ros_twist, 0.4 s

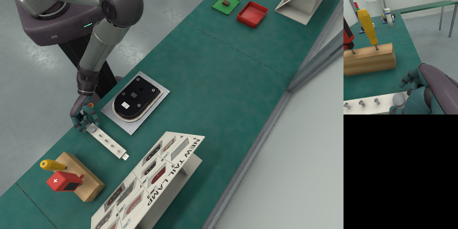R 399 -89 40, 70 3 -71, 5 -100 0, 27, tips 15 18 124, 15 76 126, 6 43 74, -10 40 66, -22 39 59. Base. Camera 773 98 753, -34 18 -92, 47 88 0

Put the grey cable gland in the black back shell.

twist: {linear: {x: 0.002, y: -0.001, z: -0.016}, angular: {x: 0.00, y: 0.00, z: 0.00}}
gripper: {position: 0.027}
thumb: {thumb_x: 0.000, thumb_y: 0.000, thumb_z: 0.000}
index: {index_x: 0.000, index_y: 0.000, index_z: 0.000}
middle: {middle_x: 0.000, middle_y: 0.000, middle_z: 0.000}
ring: {ring_x: 0.000, ring_y: 0.000, ring_z: 0.000}
little: {little_x: 0.000, little_y: 0.000, little_z: 0.000}
cmd_vel: {linear: {x: 0.000, y: 0.000}, angular: {z: 0.000}}
